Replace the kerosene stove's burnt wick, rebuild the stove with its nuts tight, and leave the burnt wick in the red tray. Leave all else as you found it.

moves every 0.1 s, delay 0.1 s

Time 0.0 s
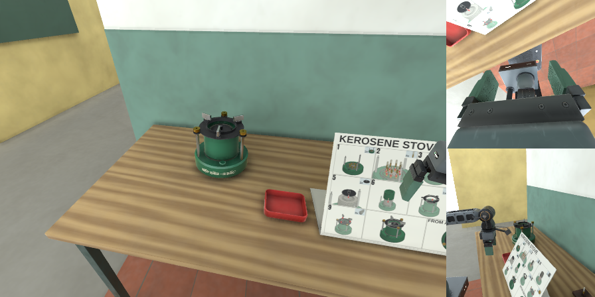C535 R597575312500600501589500454094e553542242 E528535

hold
R500499500
R500496500e500496500
R500492500e500491500
R500488500e500487500
R500484500e500483500
R500480500e500480500
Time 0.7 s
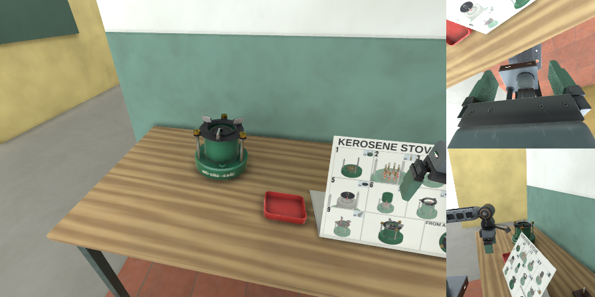C535 R597575312500600501589500454094e553542242 E528535

R500477500e500479500
R500474500e501479501
R500475500e500479501
R500477500e500479500
R500479500e500479500
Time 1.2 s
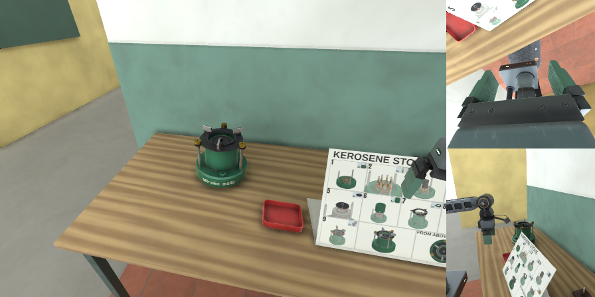C535 R597574312500600501589500454094e553542243 E528535

R500480500e500479500
R500480500e500479500
R500479500e500479500
R500480500e500479500
R500479500e500480500
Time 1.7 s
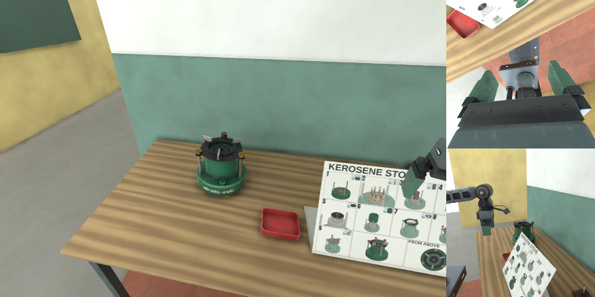C535 R597574312500600501589500454094e553542243 E528535

R500480500e500480500
R500481500e500480500
R501481500e500480500
R501479500e500480500
R500480500e500480500
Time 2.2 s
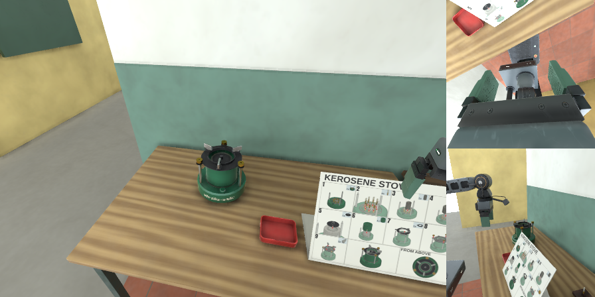C535 R597574312500600501589500454094e553541243 E528535

R500480500e500480500
R500480500e500480500
R500480500e500480500
R500481500e500480500
R500481500e500480500
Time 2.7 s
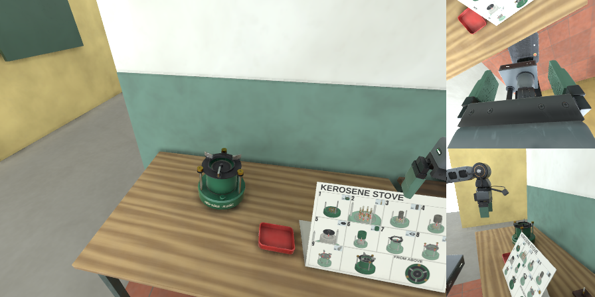C535 R597574312500600501589500454094e553542243 E528535

R500481500e500480500
R500479500e500480500
R500479500e500480500
R500480500e500480500
R500481500e500480500
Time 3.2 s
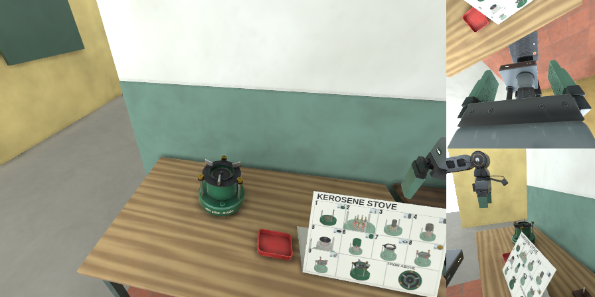C535 R597574312500600501589500454094e553542243 E528535

R500480500e500480500
R500480500e500480500
R500483500e500480499
R500487500e499480499
R500490500e499486499
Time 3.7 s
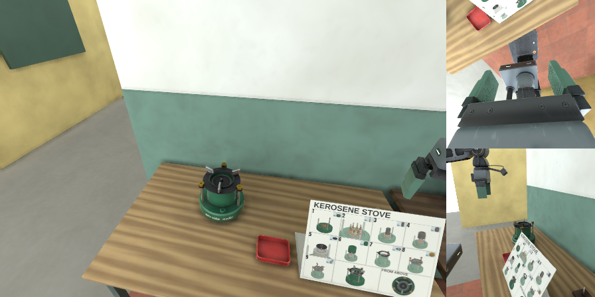C535 R597574312500600501589500454094e553542242 E528535

R500494500e500493500
hold
hold
hold
B503500507
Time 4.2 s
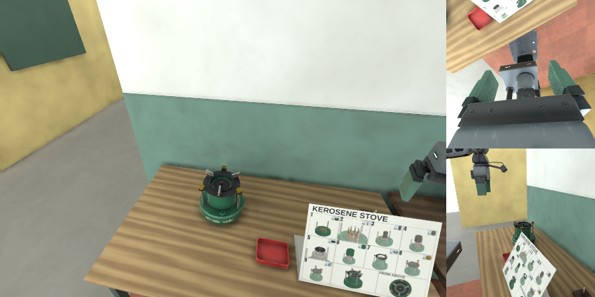C535 R597576312500600501589500454094e553542242 E528535

B507500520
B513500536
B518501549
R499500501 B522501560
R499500501 B524502566
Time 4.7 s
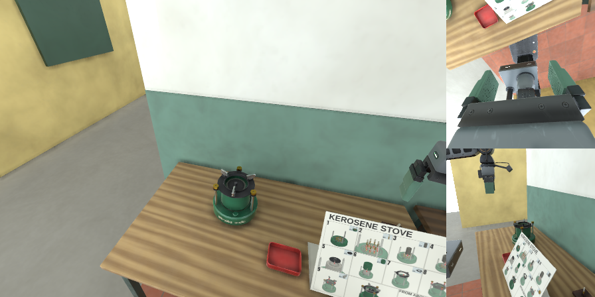C535 R597576312500600501589500454094e553542241 E528535

B526502570
B526502569
B525502565
B522501559
B519501550
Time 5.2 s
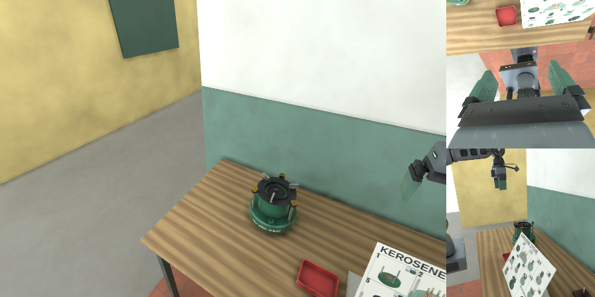C535 R596576313500600501589500454094e553542241 E528535

B515501539
B509501525
B504500509
R501499498 B508500495
B521500485
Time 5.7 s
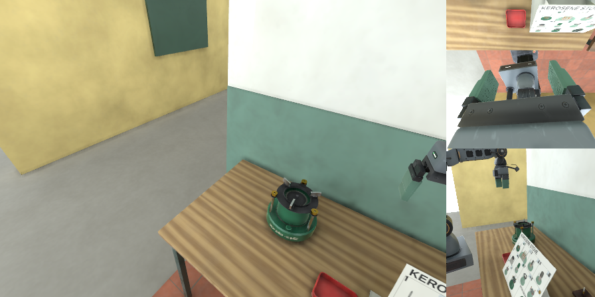C535 R596575313500600501589500454094e553542242 E528535

B535500475
R502502503 B547499467
B554498461
R502500500 B557498460
B556498462
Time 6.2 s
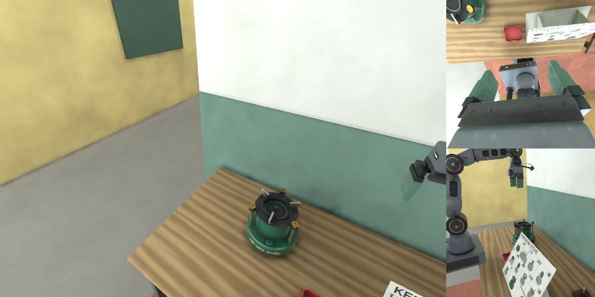C535 R597576312500600501589500454094e551542240 E528535

B552498466
B542499472
B529499482
R497499498 B515500491
hold
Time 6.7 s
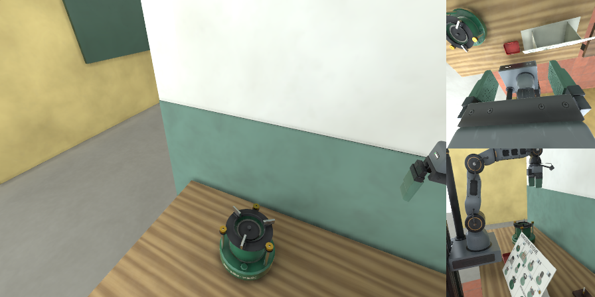C535 R597576312500600501589500454094e552542241 E528535

hold
hold
hold
hold
hold
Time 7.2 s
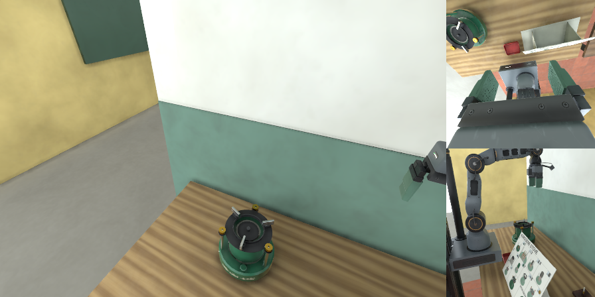C535 R596576312500600501589500454094e553542242 E528535

E497504
E481524
E458553
E438578
E433584
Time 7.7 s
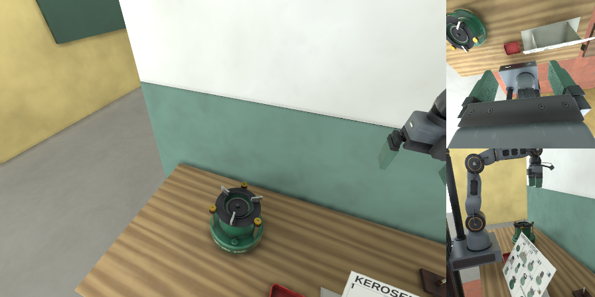C543 R587573323500600501593500463094e551539249 E522542

E447566
hold
hold
hold
hold
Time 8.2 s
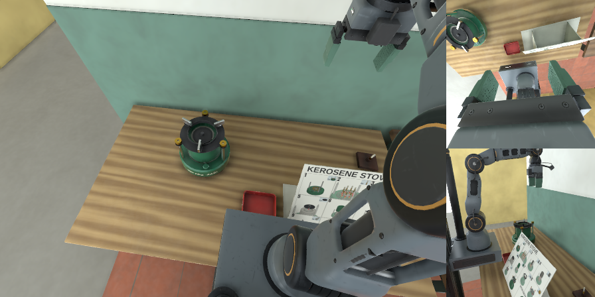C559 R564567344500600501599500484094e545534264 E509558

hold
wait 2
R487509501500506500460
R472519502500513500460
R461525504500518499460
R457528504500520499500
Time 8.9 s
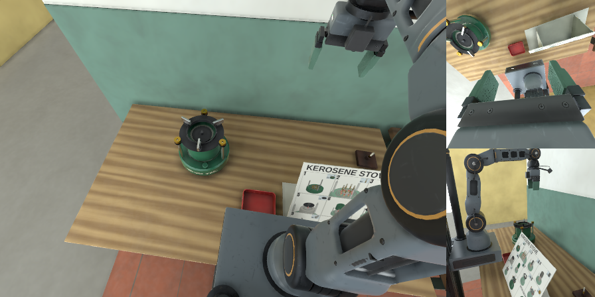C559 R554574345501600501595500467090e544534262 E509558

R455530504500521500460
R454531504500522501461
R454531504501522501500
R454531504501522500500
R454531504500521500500
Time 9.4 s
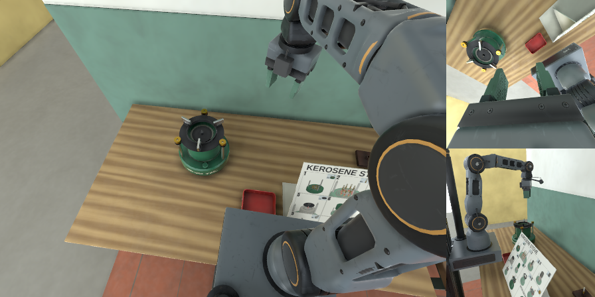C559 R529591347501600501573500432045e541534265 E509558

R454531505500521501500
R454531505500522501500
R454531504501522500500
R454531504501522500500
R454531504500521501500
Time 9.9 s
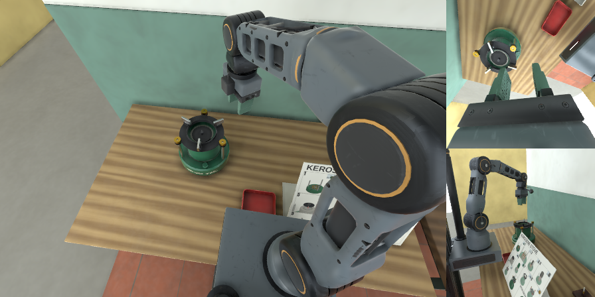C559 R506607349501600500543500410042e536536273 E509558

R455531505500521501500
R454531505501522501500
R454531504501522501500
R454532504501522500500
R454532505501522500500
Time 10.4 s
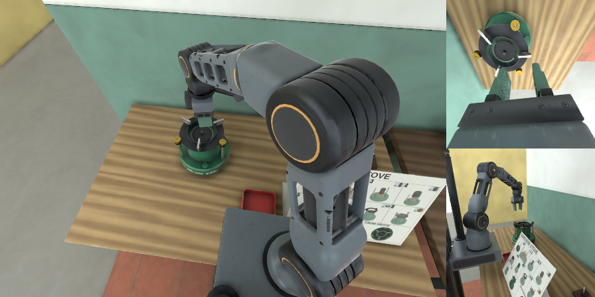C559 R481624352501600500503500400042e524542285 E509558

R454531505500521501500
R455531505500521501500
R457530505501521501500
R465524504501516501500
R477516502501511501500
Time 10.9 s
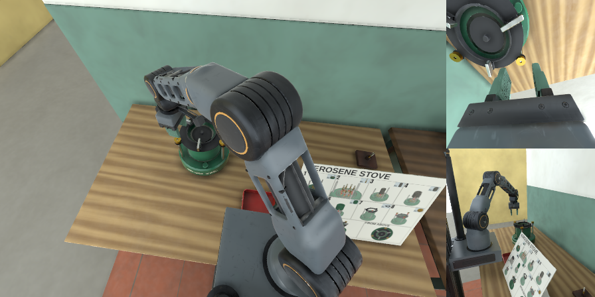C559 R457640354500600500464500407042e508554296 E509558

R489507501500506500500
R497502501500502500500
hold
hold
hold
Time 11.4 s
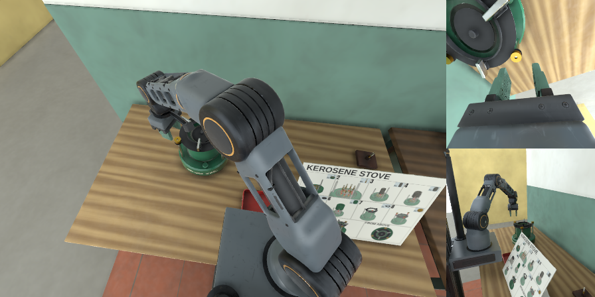C559 R452643354500600500457500409042e504559298 E509558

hold
hold
R501499501
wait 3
R502513502
R504526504
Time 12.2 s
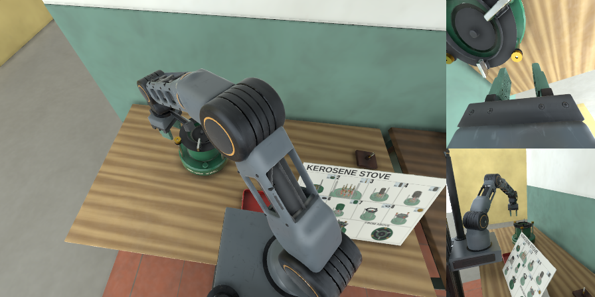C559 R452643355500600500458500409042e504559298 E509558

R504531505
R504529504
R503524502
R501518500
R500509499
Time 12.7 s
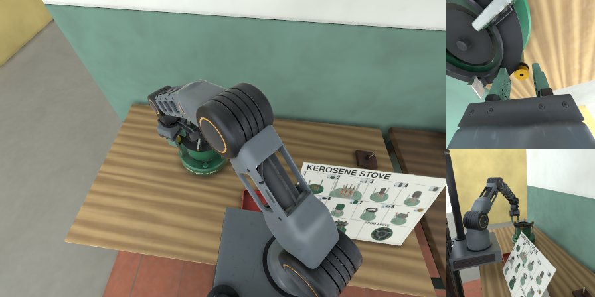C559 R454658357500600500458500409042e502565302 E509558

R500502500
R500500500
R500500500500500500460
R500500500500500500460
R500500500500500500460
hold
R500500500500500500460
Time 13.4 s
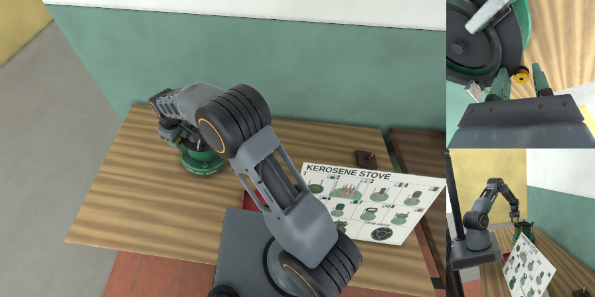C559 R454660357500600500458500409040e501566303 E509558

hold
hold
hold
hold
hold
R501500501500483500500
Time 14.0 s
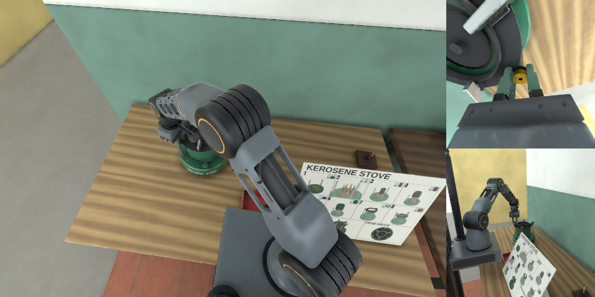C559 R454660356500600500458500409023e501566303 E509558

R501500501500465500500
R501499501500453500500
R501499501499445500500
R501499501499442500500
R501499501499441500500
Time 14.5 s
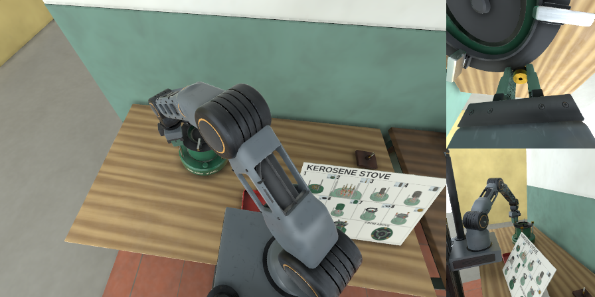C559 R454660356500600501533501406023e501566303 E509558

R501499501499441500500
R501499501499441500500
R501499501499441500500
R501499501499441500500
R501499501499441500500
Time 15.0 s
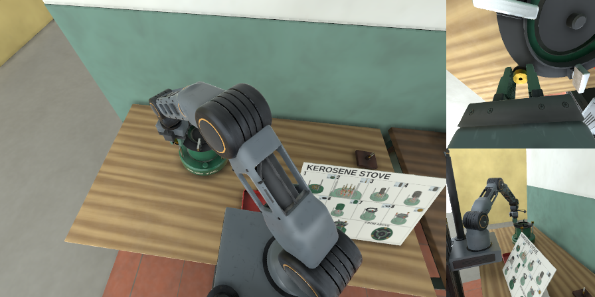C559 R454660356500600500600500499023e501565303 E509558

R500499501499441500500
R500499501499441500500
R500499501500441500500
R500499501500441500500
R500499501500441500500
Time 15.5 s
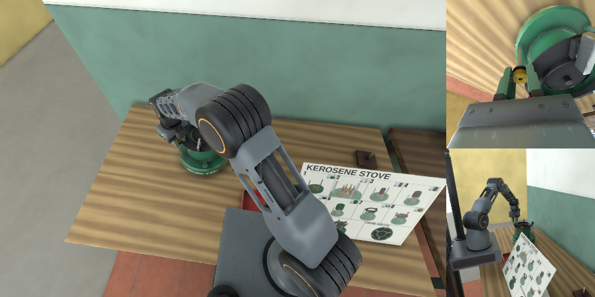C559 R454660356500600500554500584023e501566303 E509558

R500499501499442500500
R500499501499442500500
R500499501499441500500
R500499500499441500500
R500499500499441500500
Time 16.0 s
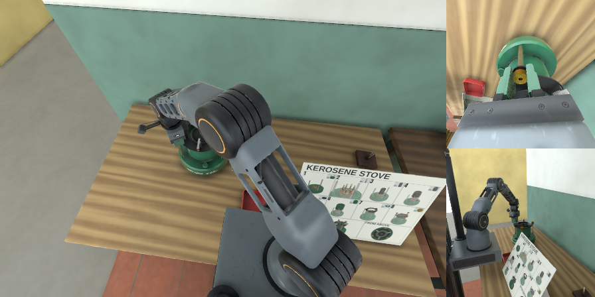C559 R454660356500600500449500586023e501566303 E509558

R500499500499441500500
R500499500499442500500
R500499500499443500500
R500499500499450500500
R500499500499459500510
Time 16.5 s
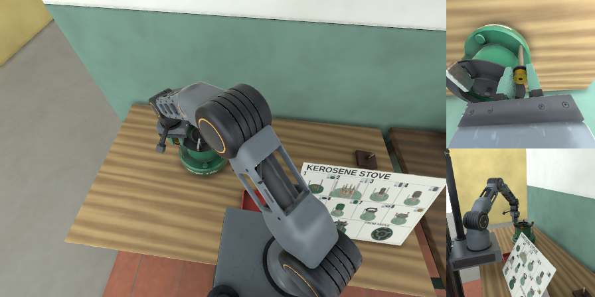C559 R454660356500600500401500486023e501565303 E509558

R500499500500476500509
hold
hold
hold
hold
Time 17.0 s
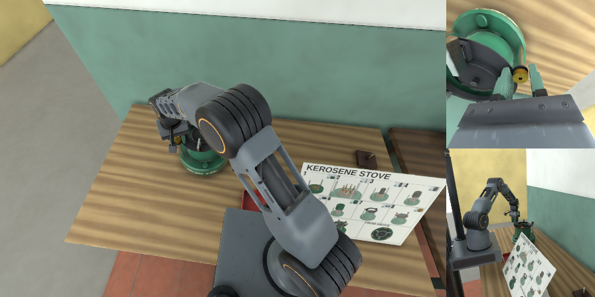C559 R454660356500600501406500466032e501565303 E509558

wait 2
R501501500500517500500
R501501500500535500500
R500500500500547500500
R500499500500554500500
R500500500500557500500
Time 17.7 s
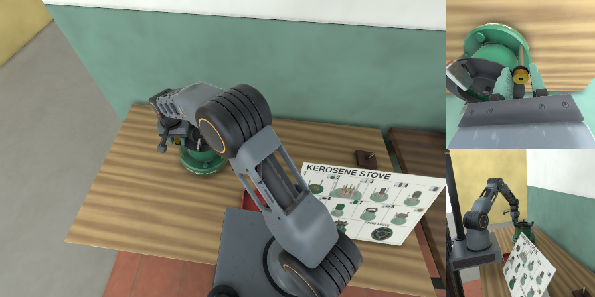C559 R454660356500600500401500510032e501565303 E509558

R500500500500558500500
R500500500500558500500
R500500500500558499500
R500500500500559499500
R500500500501558500500
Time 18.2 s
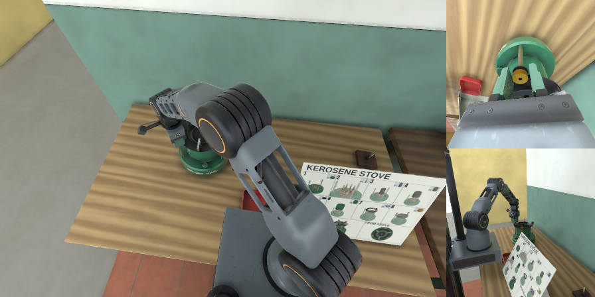C559 R454660356500600500475500597032e501566303 E509558

R500500500501558500500
R501500499500558500500
R500500500500558500500
R500499500500558500500
R500500500500558500500
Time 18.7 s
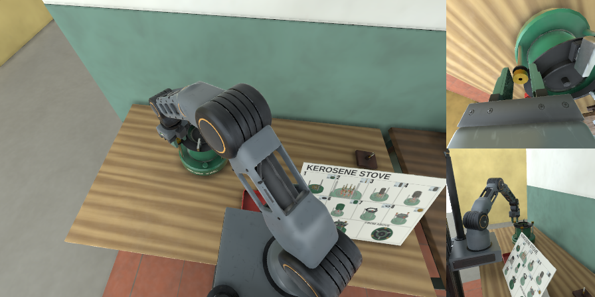C559 R454660356500600500568500573032e501566303 E509558

R500500500501558500500
R500500500501558500500
R500500500500558500500
R501500500500559500500
R501500500500559500500
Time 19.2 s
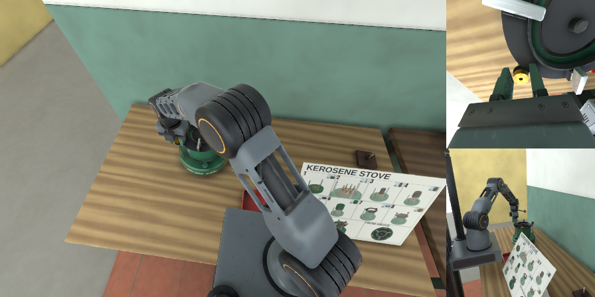C559 R454660356500600500596500472032e501566303 E509558

R500499500500558500500
R500499500500558500500
R500500500501558500500
R500500500501557499500
R500500500500550500500
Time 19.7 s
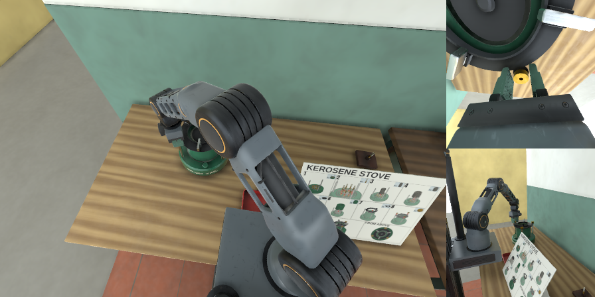C559 R454660356500600500517500401032e501565303 E509558

R500500500500540500468
R500500500500524500500
hold
hold
hold
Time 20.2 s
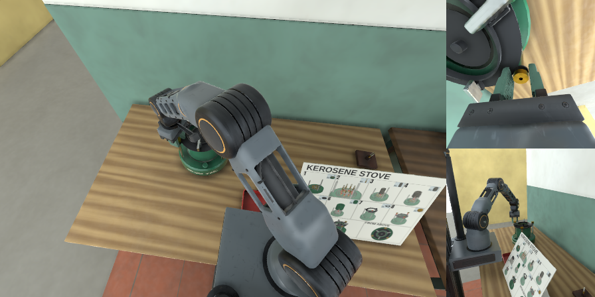C559 R454660356500600500458500409026e501566303 E509558

hold
hold
hold
R501500500500483500500
R501500500500465500500
R501500500500453500500
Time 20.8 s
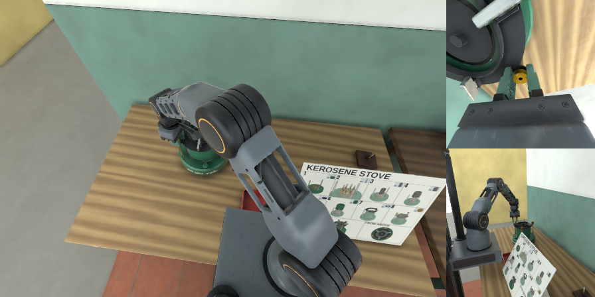C559 R454660356500600500475500403023e501566303 E509558

R501500500500446500500
R501500500500442500500
R501500500499441500500
R501500500499442500500
R501500501499442500500
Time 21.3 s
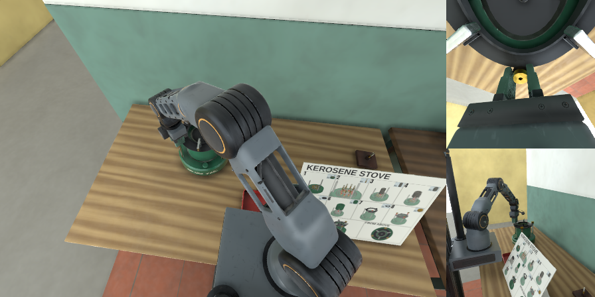C559 R454660356500600501571500430023e501565303 E509558

R501500501499442500500
R500500501499442500500
R500500501499442500500
R500500501499442500500
R500500501499441500500
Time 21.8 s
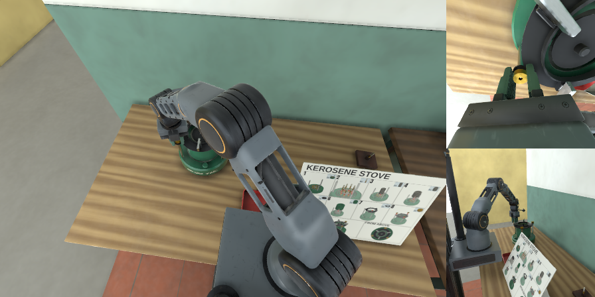C559 R454660356500600500595500532023e501565303 E509558

R500500501499441500500
R500500501500442500500
R500500501500442500500
R500500500499442500500
R500500500499442500500
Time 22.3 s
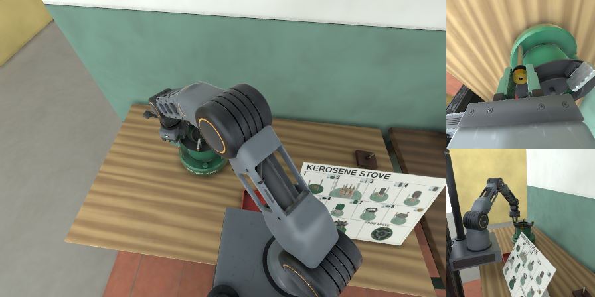C559 R454660356500600500502500600023e501565303 E509558

R500500500499442500500
R500500500499442500500
R500500500499441500500
R500500500499441500500
R500500500499442500500
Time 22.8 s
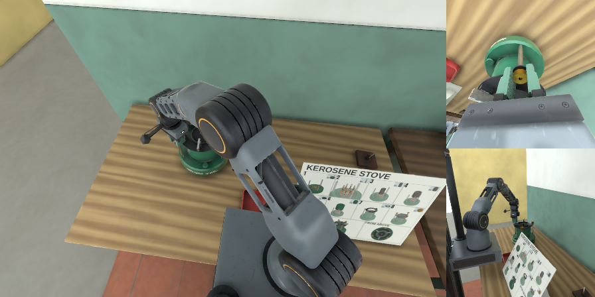C559 R454660356500600501417499555023e501565303 E509558

R500500500499444500500
R500500500499450499500
R500500500499459499510
R500500500500476500509
R500500500500492500500
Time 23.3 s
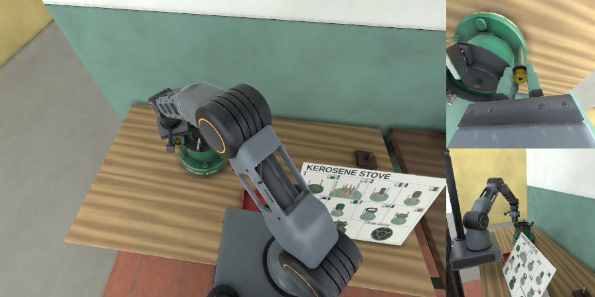C559 R454660356500600500405500468023e501565303 E509558

hold
hold
hold
hold
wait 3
R501500500500517500500
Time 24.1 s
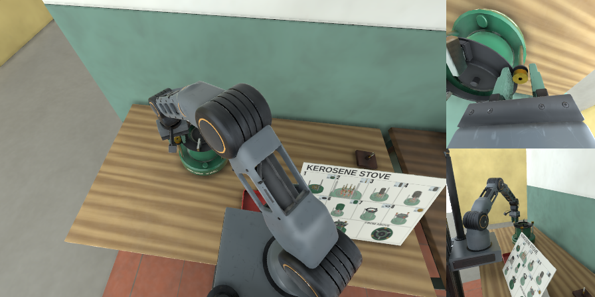C559 R454660356500600500406500466032e501565303 E509558

R501500500500535500500
R500499500500547500500
R500499500500554500500
R500500500500557500500
R500500500500558499500
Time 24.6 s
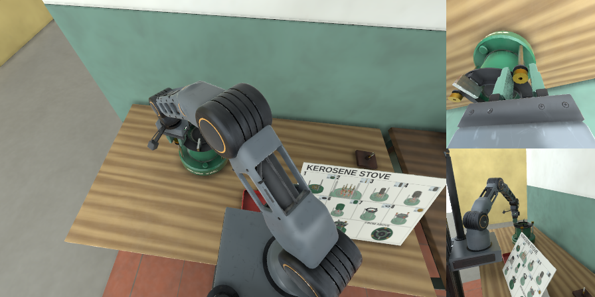C559 R454659356499600500414500551032e501565303 E509558

R500500500500559499500
R500500500501558500500
R500500500501558500500
R500500499500558500500
R500500500500558500500
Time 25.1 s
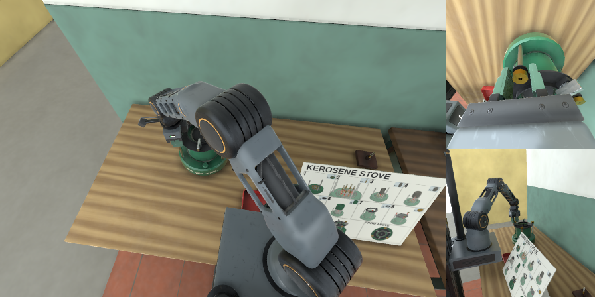C559 R454659356500600500497500600032e501565303 E509558

R500500500500558500500
R500500500500559500500
R501500500500558499500
R501500500500558499500
R500500500501558500500
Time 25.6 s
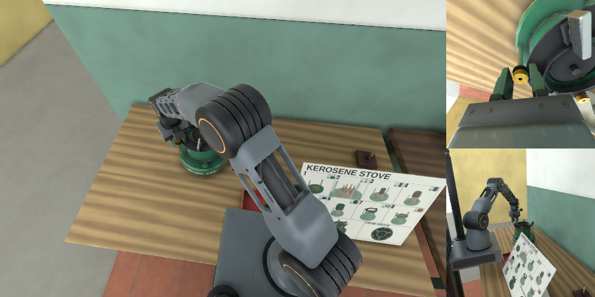C559 R454659356500600500593500537032e501566303 E509558

R500500500501558500500
R500500500500558500500
R500500500500558500500
R500500500501558500500
R500499500501558500500
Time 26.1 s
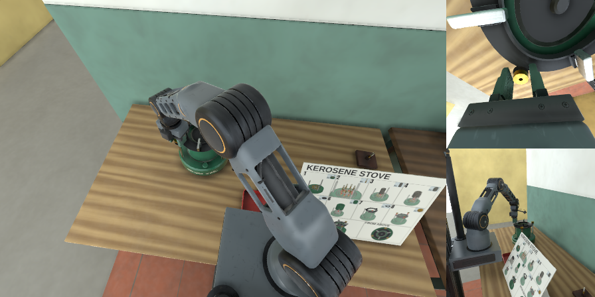C559 R454660356500600500574500433032e501566303 E509558

R500499500500558500500
R500500500500559500500
R500500500501557500500
R500500500501550500500
R500500500500540500468
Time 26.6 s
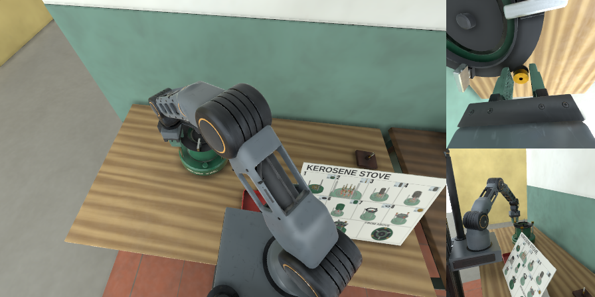C559 R454659356500600500477500403032e501565303 E509558

R501500500500523500500
R501500500500508500500
hold
hold
hold
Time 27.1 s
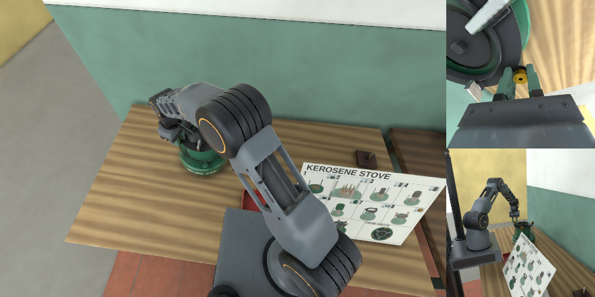C559 R454659356500600500458500409023e501565303 E509558

R500500500
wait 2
R500500500500483500500
R500500500500465500500
R500500500500453500500
R500500500500446500500
R500500500499442500500
